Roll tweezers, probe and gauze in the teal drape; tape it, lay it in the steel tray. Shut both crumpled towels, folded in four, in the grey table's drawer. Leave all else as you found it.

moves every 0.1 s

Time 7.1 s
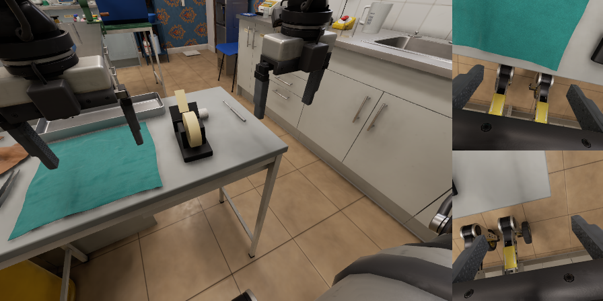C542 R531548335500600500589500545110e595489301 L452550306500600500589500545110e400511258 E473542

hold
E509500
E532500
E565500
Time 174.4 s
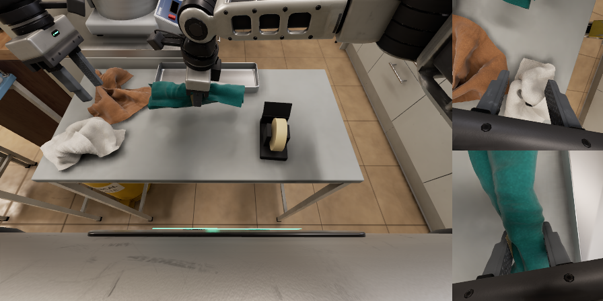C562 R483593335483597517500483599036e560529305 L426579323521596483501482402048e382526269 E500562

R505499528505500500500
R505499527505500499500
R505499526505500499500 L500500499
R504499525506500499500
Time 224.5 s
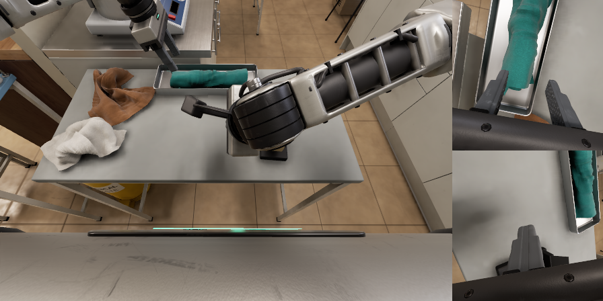C562 R505586308483582554500445583000e580529302 L465586360528596506500506400050e411532296 E500562

R527488510495500500500 L480487490499500503500
R531487512494500500500 L478486488499500503500
R534488512494500500500 L476485487498500503500
R535489512494500500500e541487473 L475485486498500503500
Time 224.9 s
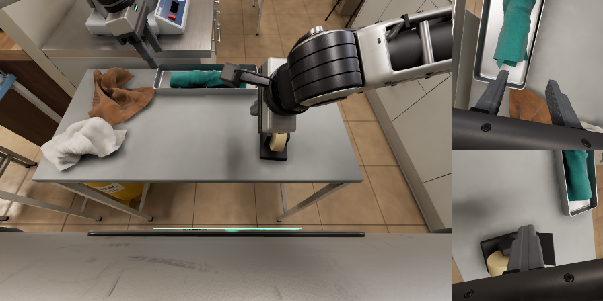C562 R519581313483587547500453588000e597524294 L455580355524597504500504400050e404529292 E500562

R536491512494500500500e537487471 L475487486498500503500
R536493512494500500500 L475489485498500504500
R536496512493500500500 L476490485498500504500
R536498511494500500500 L476491485498500503500
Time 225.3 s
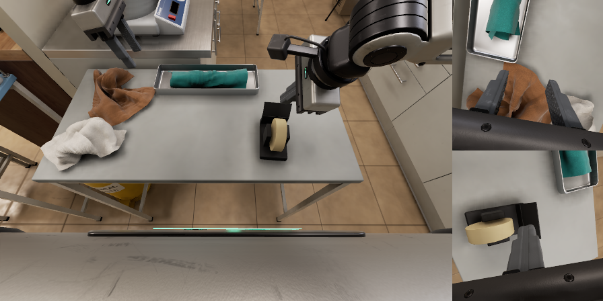C562 R535578318482591538500462592000e613520280 L444575348518598502500502400050e396526286 E500562

R537500512495500500500 L475493484499500503500
R538501513496500499500 L475495484499500503540
R538501513496500499500 L476497484498500503540
R539502513496500500500 L476499484499500503540
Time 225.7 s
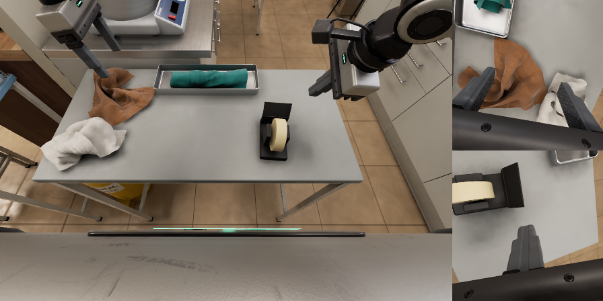C562 R552578324482593532500468595000e621521269 L433573340514599500500500400091e389525279 E500562

R539503513496500500500 L476500483500500503527e486495481
R539503512496500499500 L476500482500500503500
R539503512496500499500 L476500482499500503500
R538504511496500500500 L476501481499500503500
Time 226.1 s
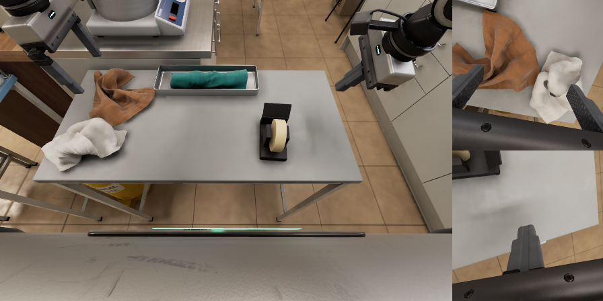C562 R569579334482595526500474597000e625522266 L422573337510600500500500400110e383523276 E500562

R537505509496500500500 L477500481500500503500
R536505507497500499500 L477500480500500503500
R534506507497500499500 L477500480500500503500
R532509505497500500500 L477500480
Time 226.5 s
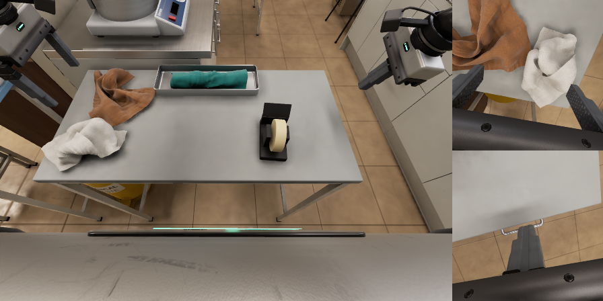C562 R585582338482596520499479598000e627523262 L412573329505600501500501400110e378523265 E500562

R530516504498500500500 L477500480499501502500
R527521503 L479500480499500503500
R523523503499500500500 L482500482500500503500
R520522502499500500500 L484500484500500502500
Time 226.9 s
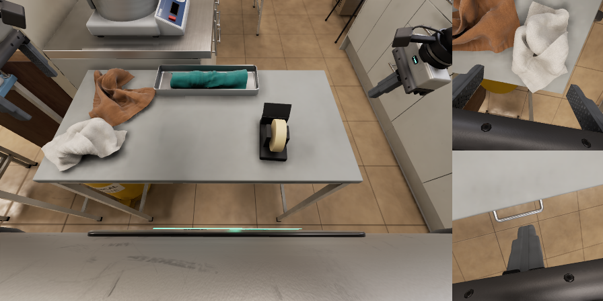C562 R596591339482597518499481598000e627525261 L403573320502600500500500400110e374523255 E500562

R515519501 L487500488
R511515500499501499500 L490500491500500501500
R507510501 L494500494
R504506500 L496500496
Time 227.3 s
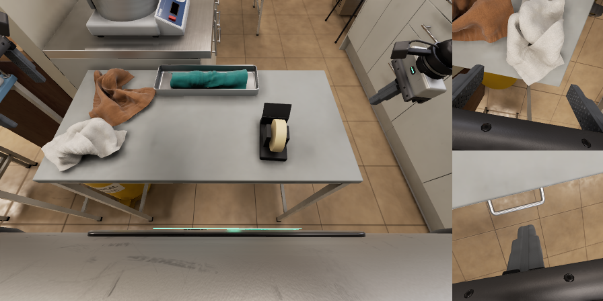C562 R601597339483597517500482598000e627526262 L399573316501600500500500400110e373523249 E500562

R502503500 L498500498
hold
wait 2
R499501500
R497504500500499501500
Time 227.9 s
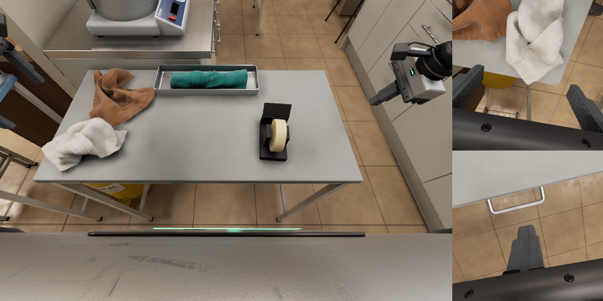C562 R601598339483597517500482598000e627527262 L399573316501600500500500400110e373523249 E500562

R494508500
R491511500500500501500e499498505
R490513500e498499505
R490514500500500501500
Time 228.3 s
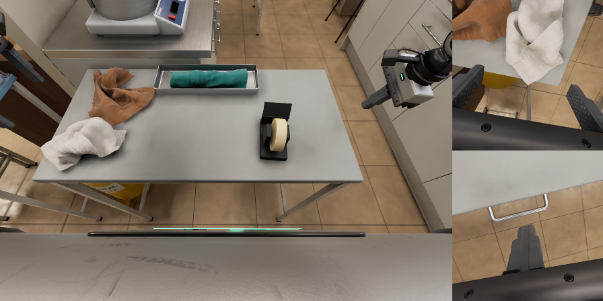C562 R597603334482597517499482598000e626527259 L399573311501600500500500400110e373525244 E500562

R490516499
R492517500500500501500
R493517500500500502500
R494517500
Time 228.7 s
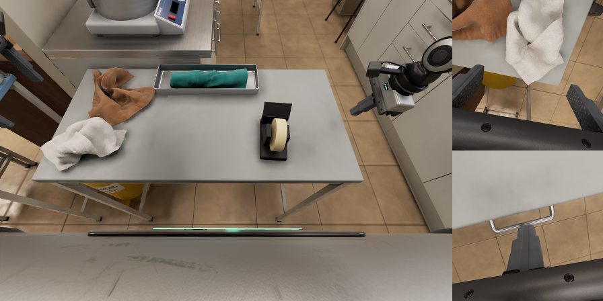C562 R594610334479596517500483598000e625530261 L399573311501600500500500400110e373525244 E500562

R496517500
R497518500
R497518500
R498518500
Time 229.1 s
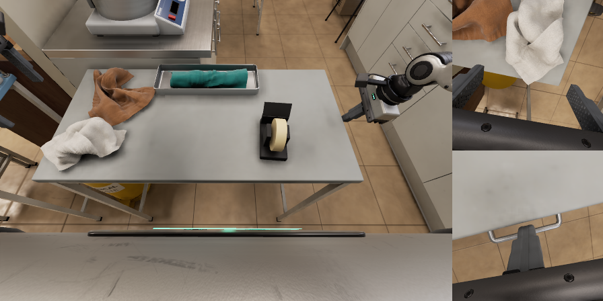C562 R592618334479596517500483598000e624533264 L399573311501600500500500400110e373525244 E500562

R499516500
R499514500
R499510499
R500506500
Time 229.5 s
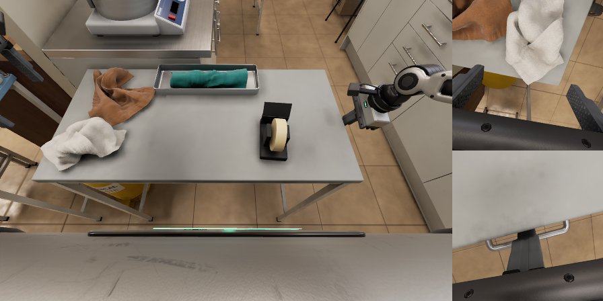C562 R591624334479596517500483598000e622535265 L399573311501600500500500400110e373525244 E500562

hold
R500501500
hold
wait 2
R500501500
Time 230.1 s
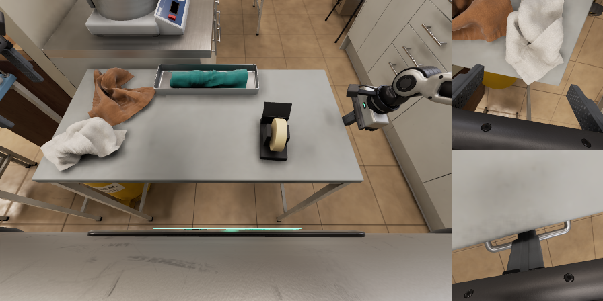C562 R591625334479596517500483598000e622536266 L399573311501600500500500400110e373525244 E500562

R500502500
R500504500
R500505500
R500505500
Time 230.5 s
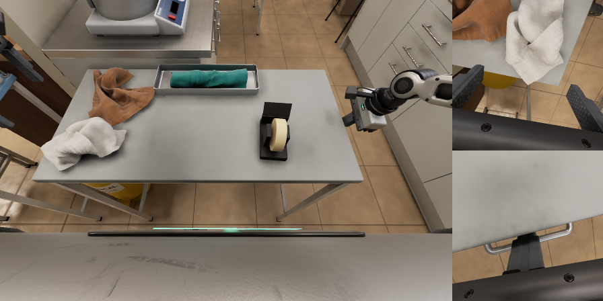C562 R591627334479596517500483598000e622536266 L399573311501600500500500400110e373525244 E500562

R500505500
R500506500
R500506500
R500506500
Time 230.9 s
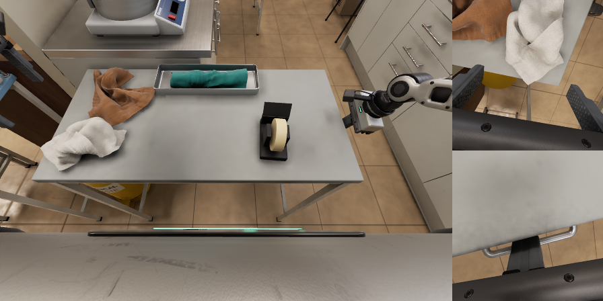C562 R591630334479596517500483598000e621537267 L399573311501600500500500400110e373525244 E500562

R500505500500499500500
R499505500e498499504
R499505500
R500503501
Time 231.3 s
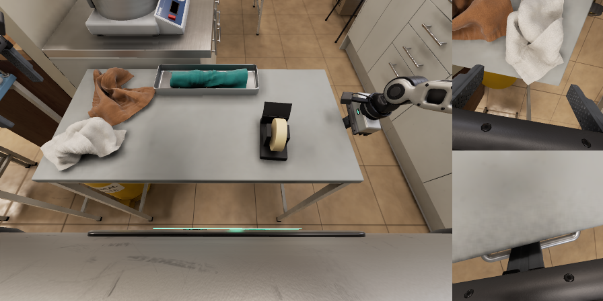C562 R591632334479596517499483598000e620538268 L399573311501600500500500400110e373525244 E500562

R501502500
R500501500
hold
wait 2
R501500500
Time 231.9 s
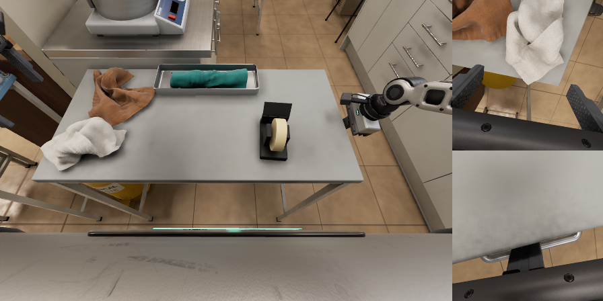C562 R591632334479596517499483598000e620538268 L399573311501600500500500400110e373525244 E500562

R502500500
R504500500500501499500
R505500500
R508500500501500498500
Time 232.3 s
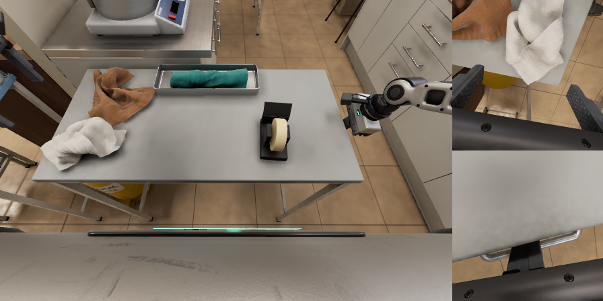C562 R592632334479596517499483598000e620538268 L399573311501600500500500400110e373525244 E500562

R510500500
R512500500500501498500
R514500500500502498500
R514500500501501497500
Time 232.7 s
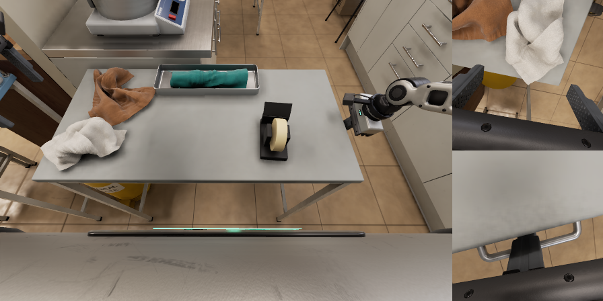C562 R594632334481596518499482598000e621538268 L399573311501600500500500400110e373525244 E500562

R514501500501501497500
R513501500
R513501500500501497500
R512501500
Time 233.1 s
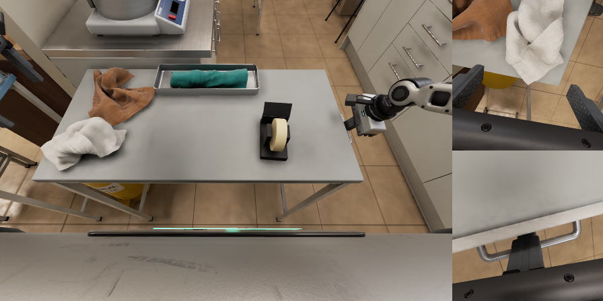C562 R596632334482597518499481598000e621538267 L399573311501600500500500400110e373525244 E500562

R511501500
hold
hold
hold
R509501500501501498500
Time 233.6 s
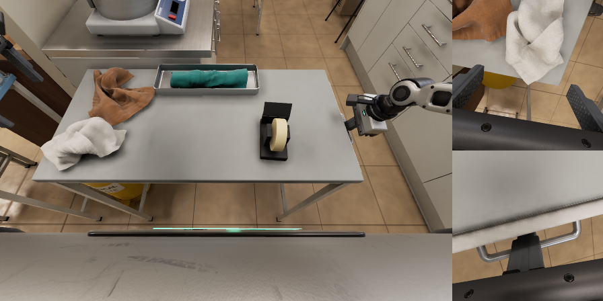C562 R597632334483597518499481598000e621538267 L399573311501600500500500400110e373525244 E500562

R511501500
R514501499501501498500
R517501499501501497500
R520501499501501497500
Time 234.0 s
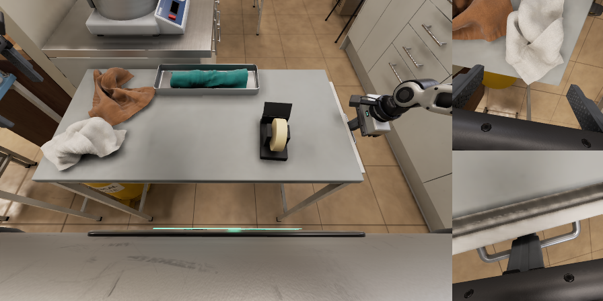C562 R600632334484597520499480598000e622538266 L399573311501600500500500400110e373525244 E500562

R523501499501501497500
R526501499502502496500
R527500499502502496500
R528500499502501496500
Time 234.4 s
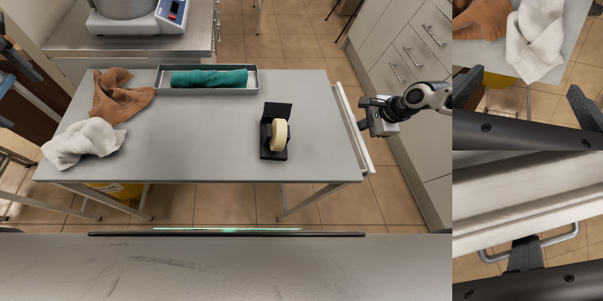C562 R608632334487597523500477597000e623538264 L399573311501600500500500400110e373525244 E500562

R529500498502501496500
R528500498502502496500
R528500498502502496500
R528500498502501496500
